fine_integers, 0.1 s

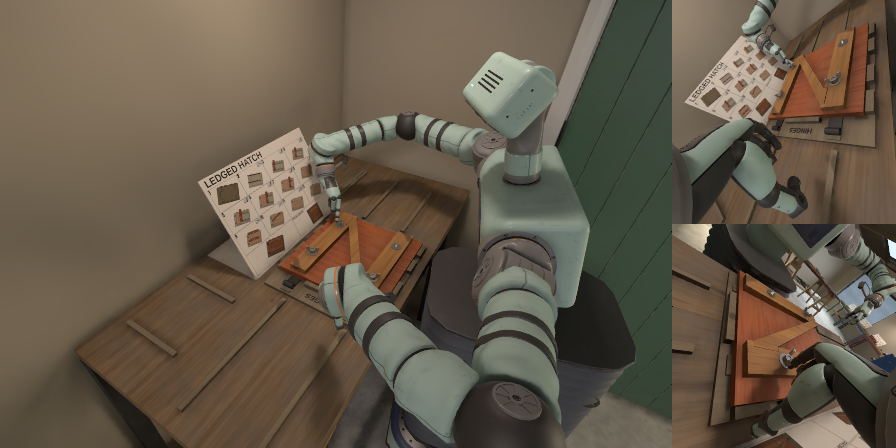R 531 -184 62, 0 1 -100, -55 83 1, 54, tips 13 -5 105, 9 87 104, 6 36 62. L 395 254 121, 0 0 -100, -64 77 0, 27, tips 13 -12 91, 13 -67 91, 6 -37 62. Base. Camera 250 709 713, 23 -76 -60, -95 -30 1
53081,-18392,6220,-9041,30044,116,5363,1292,-458,10471,867,8684,10365,552,3646,6185,39469,25353,12103,10650,-29539,6,2706,1300,-1214,9076,1301,-6694,9144,557,-3666,6243,0,0,0

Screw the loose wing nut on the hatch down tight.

52239,-18682,6044,-9912,29787,-22,5149,1297,-470,10468,1180,8223,10377,552,3684,6174,39429,25209,12163,10653,-29548,-1,2698,1382,-1225,9097,1344,-6737,9111,558,-3667,6254,-9,-22,-6
